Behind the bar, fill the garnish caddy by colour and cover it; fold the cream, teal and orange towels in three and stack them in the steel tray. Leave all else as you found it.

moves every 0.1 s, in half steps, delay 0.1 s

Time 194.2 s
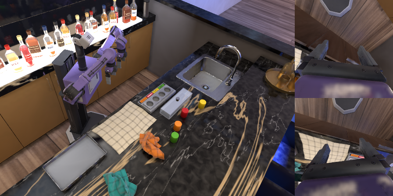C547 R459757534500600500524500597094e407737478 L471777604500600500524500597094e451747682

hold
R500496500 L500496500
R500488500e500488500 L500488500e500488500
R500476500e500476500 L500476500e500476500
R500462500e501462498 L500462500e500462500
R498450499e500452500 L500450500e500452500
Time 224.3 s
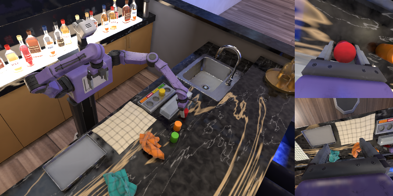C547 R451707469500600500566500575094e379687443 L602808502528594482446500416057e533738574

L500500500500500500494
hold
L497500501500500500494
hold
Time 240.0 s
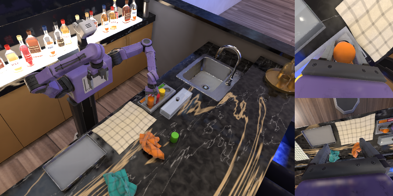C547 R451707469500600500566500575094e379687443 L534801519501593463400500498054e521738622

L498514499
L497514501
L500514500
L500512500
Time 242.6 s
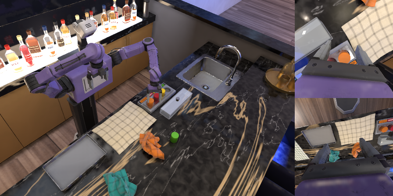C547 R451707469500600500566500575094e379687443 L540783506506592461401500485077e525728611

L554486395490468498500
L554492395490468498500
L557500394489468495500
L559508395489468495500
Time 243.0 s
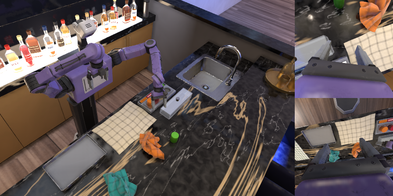C547 R451707469500600500566500575094e379687443 L550781487515590459406500465077e529723590

L560518398490470493500
L558526401490470493500
L559536404488472492500
L557542407488474492500
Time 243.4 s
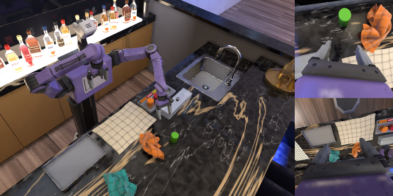C547 R451707469500600500566500575094e379687443 L560784470525587458414500449077e530724572

L554546415488476492500
L549546426491478491500
L539540443493484492500
L529530460494488493500
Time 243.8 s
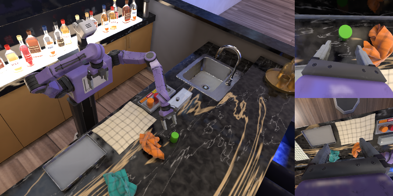C547 R451707468500600500566500575094e379687443 L568791455534584457422500437077e528730557

L516518479
L509508491
hold
hold
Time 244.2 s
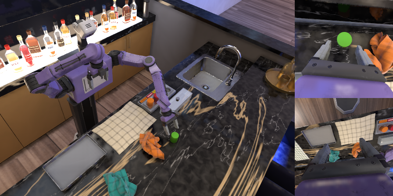C547 R451707468500600500566500575094e380687443 L571794451538582457424500435077e527732554

hold
L505512494
L512524488500500500497
L518540480
L523548473
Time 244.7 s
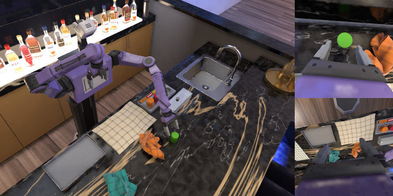C547 R451707469500600500566500575094e380687443 L572795451538582457424500435074e527733553

L524554471
L521550472
L517540477
L512528483500500500497
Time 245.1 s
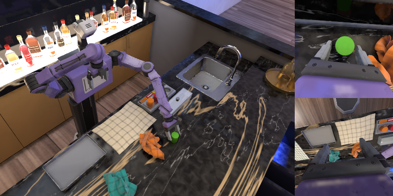C547 R451707468500600500566500575094e379687443 L576805446538582457424500435074e523742544

L509516491
hold
hold
hold
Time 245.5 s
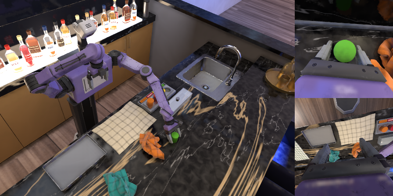C547 R451707469500600500566500575094e379687443 L578808444538582457424500435071e522744542

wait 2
L500500500500500500494
hold
L500500500500500500494
hold
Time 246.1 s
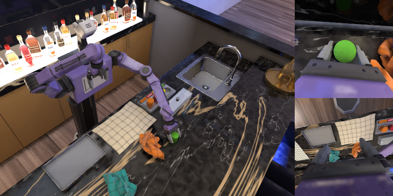C547 R451707469500600500566500575094e379687443 L578808444538582457424500435059e522744542

L500500500500500500494
hold
L499500502500500500494
hold
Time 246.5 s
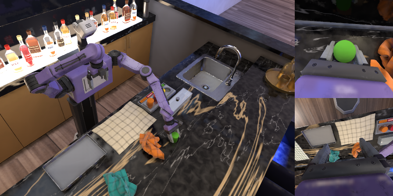C547 R451707469500600500566500575094e379687443 L578808444538582457424500435056e522744542

hold
L500500500
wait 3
L497480501
L497458503498502499500
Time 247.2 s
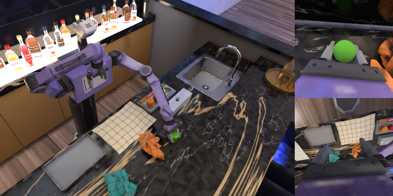C547 R451707469500600500566500575094e379687443 L578808444538582457424501435055e522744542

L495426511498504499500
L491408520500506500500
L486404540500510500500
L481412555502512501500
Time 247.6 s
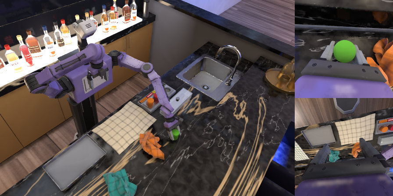C547 R451707468500600500566500575094e380687443 L577798445537582456423500436055e524738546

L481426575499514502500
L483438587501516503500
L485450596499516502500
L485458601502516501500
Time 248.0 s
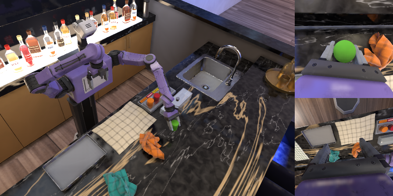C547 R451707468500600500566500575094e379687443 L574784458533582453418500443055e530728565

L486466603500516500500
L486474603502518501500
L490482605500520500500
L491490608502520501500
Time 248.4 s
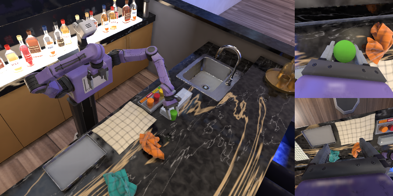C547 R451707469500600500566500575094e379687443 L572779473529582450414500449055e531726580

L494496609502520501500
L496498610502520501500
L499500609500522500500
L501500608500522500500
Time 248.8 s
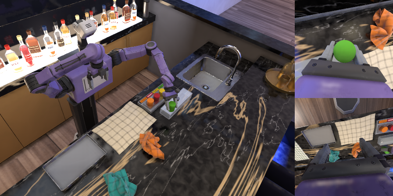C547 R451707469500600500566500575094e379687443 L570778490524582448409501459055e529728598

L503502609502522501500
L505500610502522501500
L505502610501522503500
L506500608499522502500
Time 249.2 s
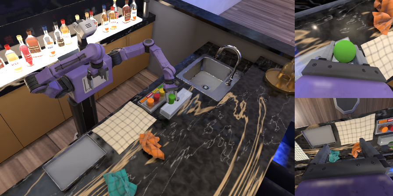C547 R451707469500600500566500575094e379687443 L571778509517582445404501471055e524733614

L506500608501524503500
L506500608500524500500
L505500610500524500500
L503500609500524500500
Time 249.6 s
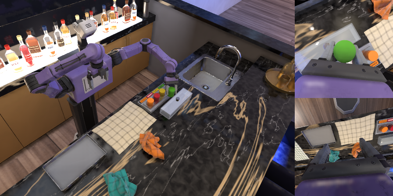C547 R451707469500600500566500575094e379687443 L572778529508582443401500486055e516741628

L501504610500524500500
L498514607500524500500
L496536595500522500500
L496558582502520501500
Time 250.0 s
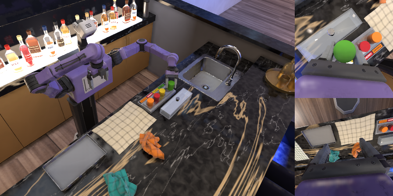C547 R451707469500600500566500575094e379687443 L572778544502582442400500497055e511746634

L496574566502516501500
L496576553502512501500
L495564540500510500500
L497546527
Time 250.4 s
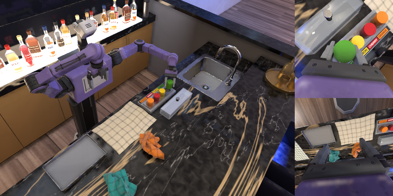C547 R451707469500600500566500575094e379687443 L571789557496582443400500508055e506750638

L497526516500504500500
hold
hold
hold
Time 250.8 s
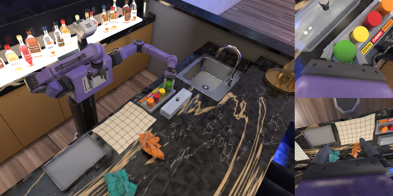C547 R451707469500600500566500575094e379687443 L571795560494582443401500511055e504751639

hold
L500500500
L500506500
L500510500
L498514499
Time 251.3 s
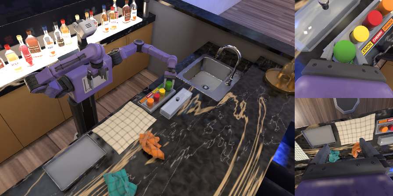C547 R451707469500600500566500575094e379687443 L571796560494582443401500511055e504751639

L498514499
L500514500
L500514500
L500514500
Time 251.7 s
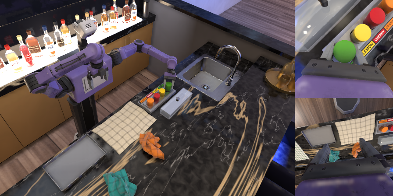C547 R451707469500600500566500575094e379687443 L571798560494582443401500511055e504751639

L500514500
L500514500
L500514500
L499514502
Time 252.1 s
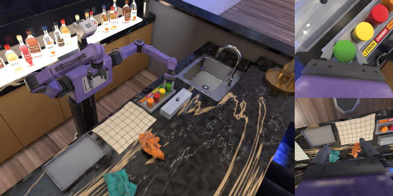C547 R451707469500600500566500575094e379687443 L571801560494582443401500511055e505751638

L500512500
L500514500
L500512500
L500500500
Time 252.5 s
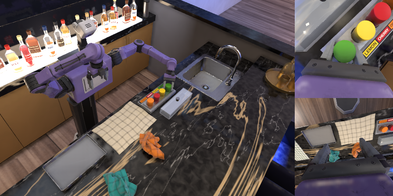C547 R451707469500600500566500575094e380687443 L571802560494582443401500510055e505751638

hold
hold
hold
hold
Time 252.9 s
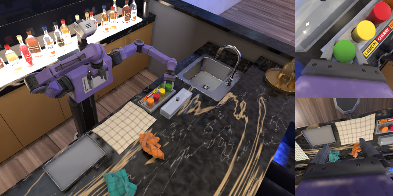C547 R451707469500600500566500575094e380687443 L571802560494582443401500510055e504752638

hold
L500500500500500500510
L500500500500500500509
hold
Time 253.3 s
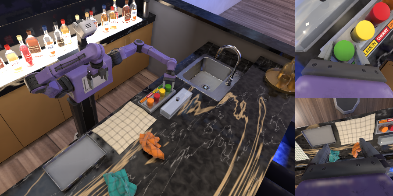C547 R451707469500600500566500575094e380687443 L571802561494582443401500510065e504751638

hold
hold
hold
L498482499
L498462499
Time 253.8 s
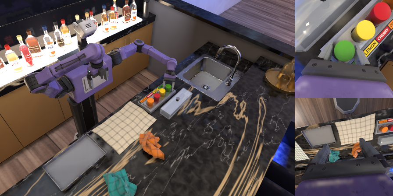C547 R451707469500600500566500575094e380687443 L571802560494582443401500510064e505751638

L499432497
L501414498502498501500
L503414488506492505500
L510424478512484508500
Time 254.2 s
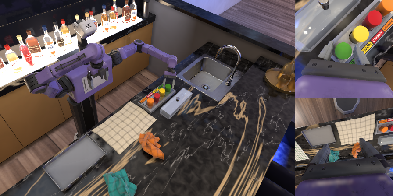C547 R451707469500600500566500575094e379687443 L571792560494582443400500510064e505751638

L516448465518476513500
L519466458522470514500
L520478456522466514500
L520484456523464513497
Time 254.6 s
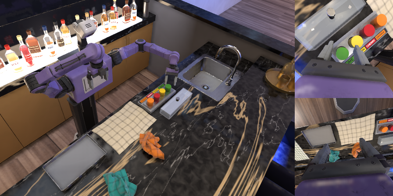C547 R451707469500600500566500575094e379687443 L573783556495586450400493498064e510747634

L519488458523464513500
L520490456523464513500
L520492456524464511500
L522494455523464508500
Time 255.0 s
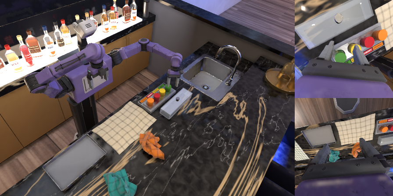C547 R451707469500600500566500575094e379687443 L576781549497592461404487477061e517740627

L522498457523464508500
L522500457524464506497
L522504457524464506500
L522508455524464504500
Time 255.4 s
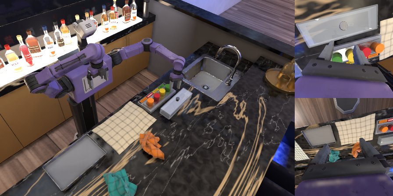C547 R451707469500600500566500575094e379687443 L580780540499597475413487453058e524732614

L522514455524464504500
L523520458524464504497
L523524460525466503500
L521526463523470502500
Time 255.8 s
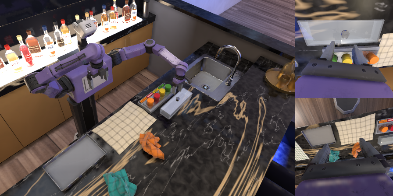C547 R451707469500600500566500575094e379687443 L584782534500599487423492436055e528728604

L516520470517476501500
L512516479513484501500
L505510489506490501500
hold
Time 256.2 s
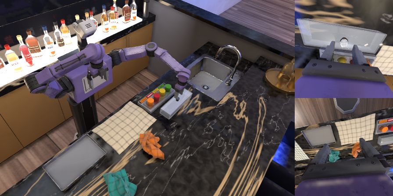C547 R451707468500600500566500575094e379687443 L587786529499600499434499425055e530727591

hold
hold
hold
hold
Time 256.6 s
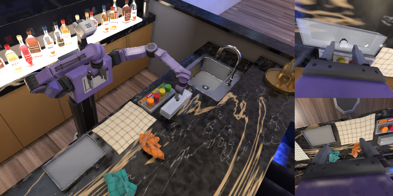C547 R451707469500600500566500575094e379687443 L587787528499600500436500423055e531727590

L500508500
L500520500500500500496
L499536502
L499544502
L499548502
